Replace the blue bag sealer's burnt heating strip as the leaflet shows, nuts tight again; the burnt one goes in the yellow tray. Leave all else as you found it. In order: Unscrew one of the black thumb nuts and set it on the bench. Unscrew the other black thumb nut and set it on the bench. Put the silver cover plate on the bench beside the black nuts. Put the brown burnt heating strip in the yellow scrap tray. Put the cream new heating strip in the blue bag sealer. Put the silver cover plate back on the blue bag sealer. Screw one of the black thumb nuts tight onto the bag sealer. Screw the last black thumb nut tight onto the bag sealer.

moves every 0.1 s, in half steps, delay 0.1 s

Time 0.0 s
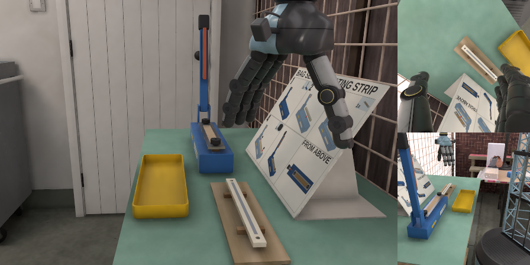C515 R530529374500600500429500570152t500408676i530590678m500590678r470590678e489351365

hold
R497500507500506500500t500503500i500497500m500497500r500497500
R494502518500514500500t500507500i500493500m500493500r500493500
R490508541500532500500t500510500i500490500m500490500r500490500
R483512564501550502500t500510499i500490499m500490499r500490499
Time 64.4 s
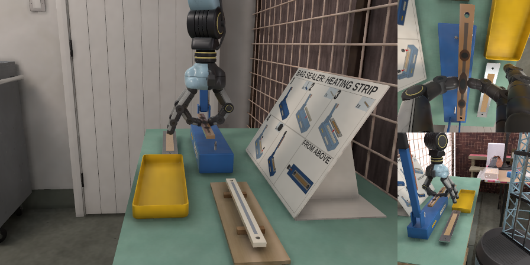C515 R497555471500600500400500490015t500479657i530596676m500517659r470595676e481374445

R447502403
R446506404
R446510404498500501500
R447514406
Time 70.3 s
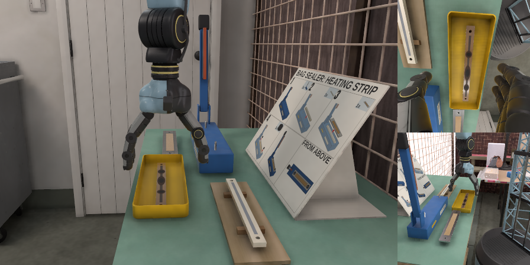C515 R479562424500600500400500490139t500417676i530580678m500580678r470580678e485379444

R544502465t500507500i500489500m500489500r500489500e538498444
R545502463t500506500i500489500m500489500r500489500e535498443
R545502463t500506500i500489500m500489500r500489500e532500445
R543504464t500507500i500489500m500489500r500489500e531500443
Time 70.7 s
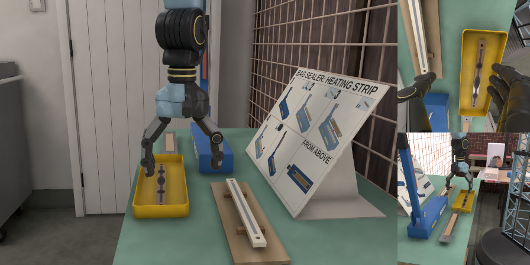C515 R488562417500600500400500490120t500425676i530568678m500568678r470568678e490378435

R544502465t500508500i500489500m500489500r500489500e528498443
R544502465t500509499i500489500m500488500r500489500e527500441
R546502464t500509499i500488500m500488500r500488500e526500439
R545502463t500510500i500488500m500488500r500488500e526500435
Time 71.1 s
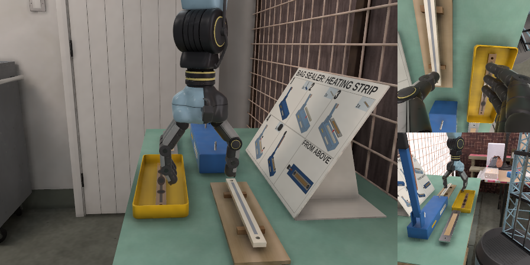C515 R498563409500600500400500490095t500434676i530553678m500553678r470554678e498378420

R545502463t500510500i500488500m500488500r500488500e525500433
R546502464t500511500i500488500m500488500r500488500e523502431
R546504464t500510500i500488500m500488500r500488500e521502431
R543504464t500510500i500488500m500489500r500488500e519504427
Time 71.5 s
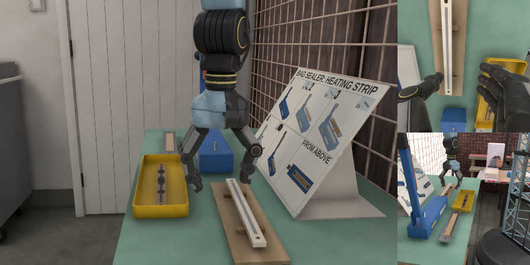C515 R507564402500600500400500490073t500444676i530541678m500541678r470541678e502378409

R543502464500502500500t500511500i500495500m500495500r500495500
R538502470t500512500i500496500m500496500r500495500
R529502475t500512500i500498500r500498500
R518502487t500512500
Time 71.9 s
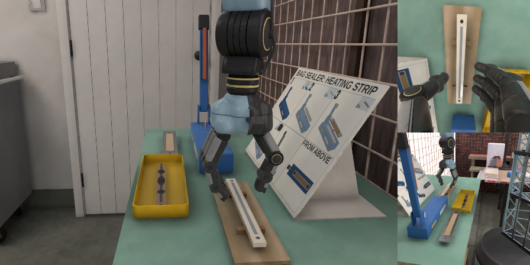C515 R516564394500600500400500491050t500457676i530531678m500531678r470531678e506380391

R507500496t500504499i500497499m500497499r500497499
Rt500513496i500492498m500492498r500492498
Rt500502500i500500499m500499500r500500499
Rt500504500i500499500m500499500r500499500
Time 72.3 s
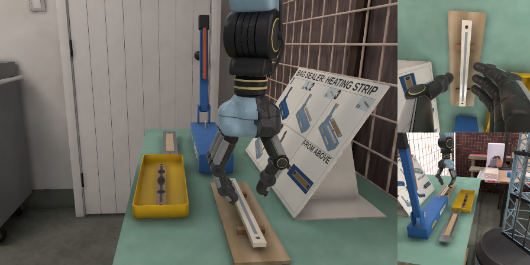C515 R518565393500600500400500491034t500468674i530526677m500526677r470526677e506380389

Rt500499502i500504501m500504501r500504501
Rt500500501
hold
hold
R499510503
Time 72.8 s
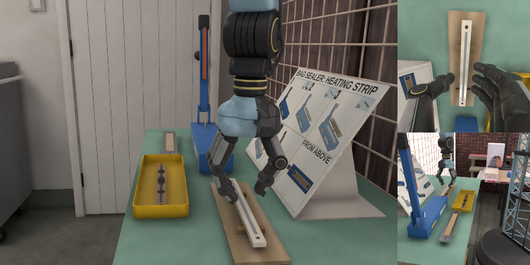C515 R518565393500600500400500491037t500468676i530529678m500529678r470529678e506380389

R500520507
R498530508
R500532507
R499530503
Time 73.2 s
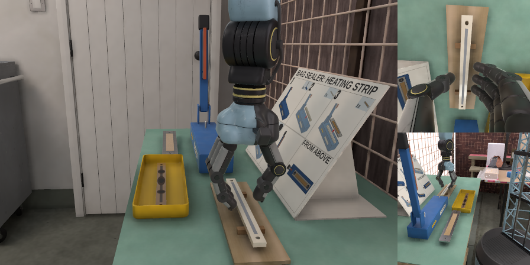C515 R518569394500600500400500491037t500468676i530529678m500529678r470529678e507383392

R500524500
R500512500499498498500
R500504500
hold
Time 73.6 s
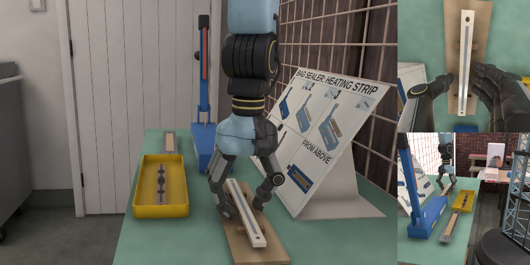C515 R518573394500600500400500490037t500468676i530529678m500529678r470529678e508388396

Rt500502500i500499500m500499500r500499500
Rt500505500i500495500m500495500r500495500
Rt500509500i500492500m500492500r500492500
Rt500511500i500489500m500489500r500489500
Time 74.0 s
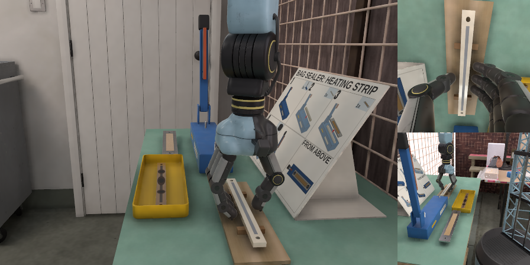C515 R518573394501600500400501490032t500471676i530527678m500527678r470527678e508388397

Rt500504499i500499500m500499500r500499500
Rt500514495i500494498m500493498r500494498
Rt500506498i500497499m500497499r500497499
Rt500517494i500490497m500490497r500490497
